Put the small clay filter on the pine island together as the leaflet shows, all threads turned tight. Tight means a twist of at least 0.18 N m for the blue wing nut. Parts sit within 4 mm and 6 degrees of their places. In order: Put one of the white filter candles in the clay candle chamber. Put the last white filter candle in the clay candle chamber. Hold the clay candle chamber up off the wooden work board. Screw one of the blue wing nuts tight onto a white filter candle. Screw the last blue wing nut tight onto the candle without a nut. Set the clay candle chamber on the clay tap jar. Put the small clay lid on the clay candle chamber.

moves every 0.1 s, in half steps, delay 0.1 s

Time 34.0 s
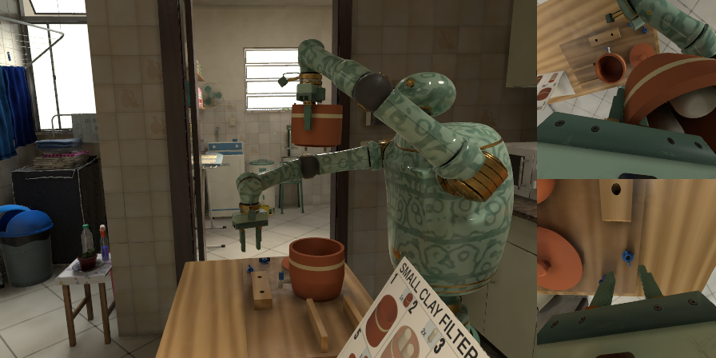C511 R487619546500600500407500464042e540557595 L536520536498600497541503591010e569495480

hold
hold
hold
R504496498 L506488503
L506486503508500497500
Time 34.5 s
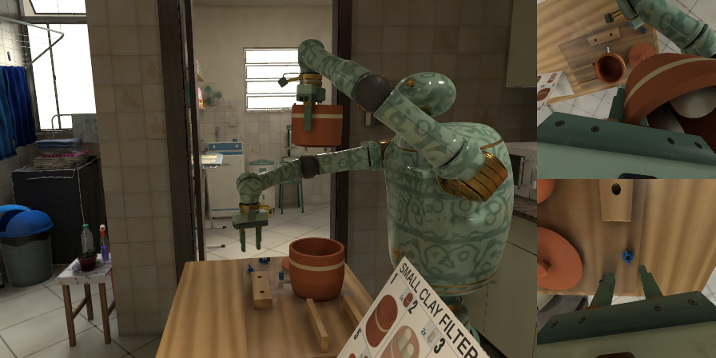C511 R487619546500600500407500464042e540557595 L536520536498600498541502591010e568496479

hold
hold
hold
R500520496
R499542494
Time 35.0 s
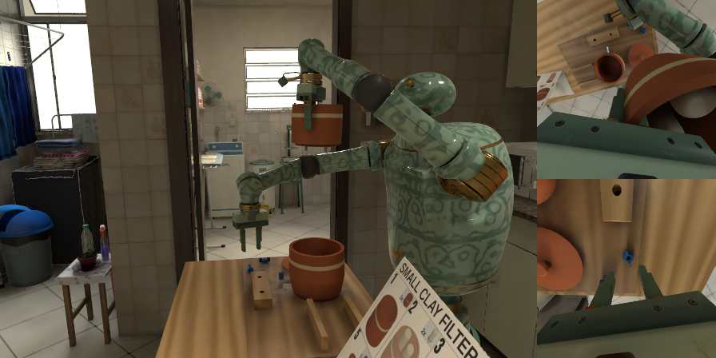C511 R488619545500600500407500464042e540556596 L536519536499600499541502591010e568495479

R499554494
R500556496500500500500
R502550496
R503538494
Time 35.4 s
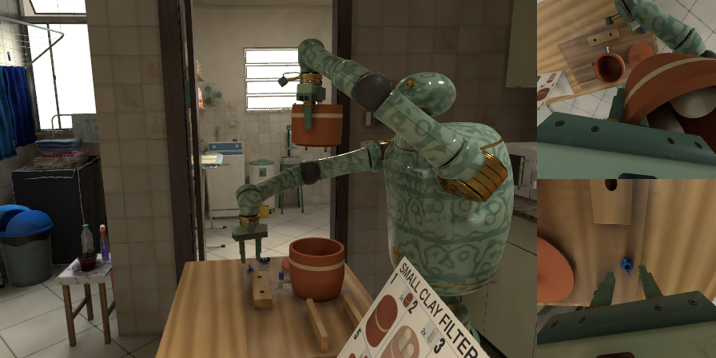C511 R487630544500600500407500464042e541563591 L536519536499600499541502591010e568495479

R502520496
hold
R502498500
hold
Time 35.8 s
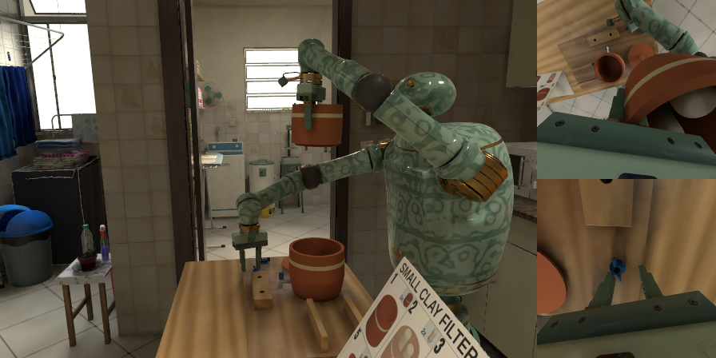C511 R487636544500600500407500464042e541566589 L536519536499600499541502591010e568495479

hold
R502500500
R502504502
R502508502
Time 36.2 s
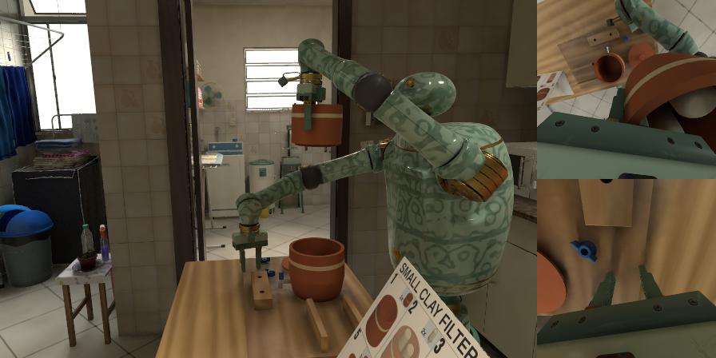C511 R487636544500600500407500464042e541566589 L536519536499600499541502591010e568495479

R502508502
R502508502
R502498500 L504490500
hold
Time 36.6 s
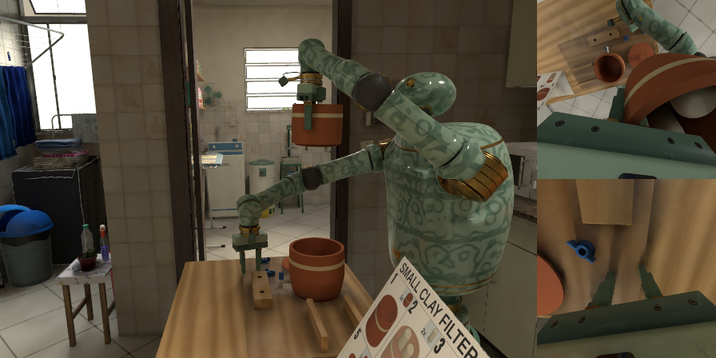C511 R487638544500600500407500464042e541566589 L536519536498600499541502591010e568495479

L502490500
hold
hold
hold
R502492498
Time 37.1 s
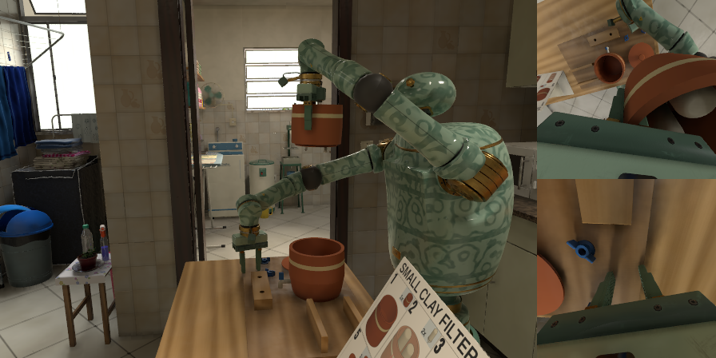C511 R487637544500600500407500464042e541566589 L536519536499600499541502591010e568495479

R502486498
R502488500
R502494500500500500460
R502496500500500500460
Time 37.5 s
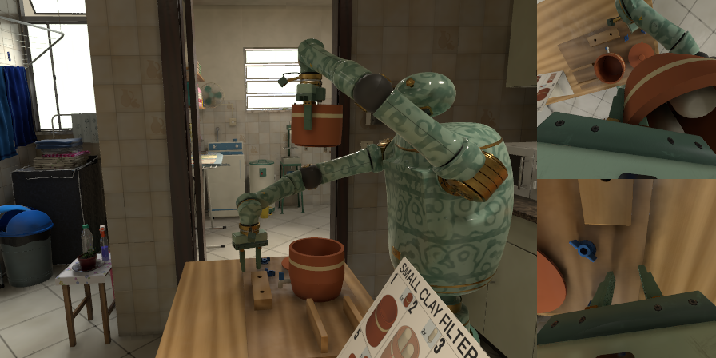C511 R487636544500600500407500464042e541565589 L536519535499600499541502591010e568495479

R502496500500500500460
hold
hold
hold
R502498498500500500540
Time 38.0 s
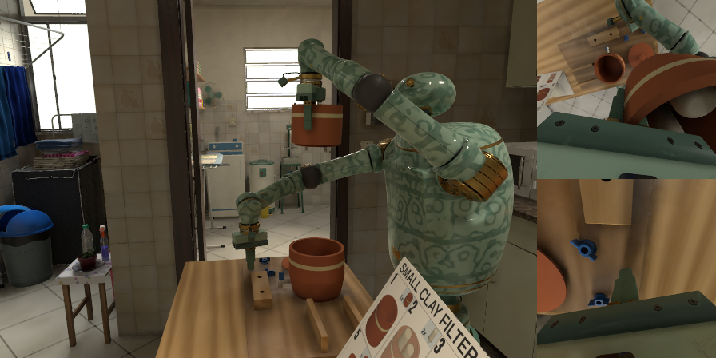C511 R487636544501600500407500464000e541565590 L536519536499600499541502591010e568495479

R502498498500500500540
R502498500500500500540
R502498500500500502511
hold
